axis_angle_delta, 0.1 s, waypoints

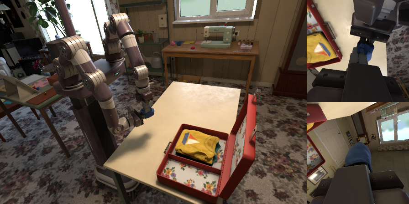R 417 -34 183, 47 88 -5, -87 48 15, 8. L 422 -72 226, -1 0 -100, -88 47 1, 6. Base. Camera 854 -727 770, -42 73 -54, 89 44 -11

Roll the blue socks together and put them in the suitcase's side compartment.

right position: 0.0 0.0 0.0; rotation: -0.49 -0.76 -0.43 0.3; gripper: 0.0
left position: 0.1 0.0 0.0; rotation: 0.13 -0.94 0.32 0.4; gripper: 0.4
base: 0.0 0.0 0.0
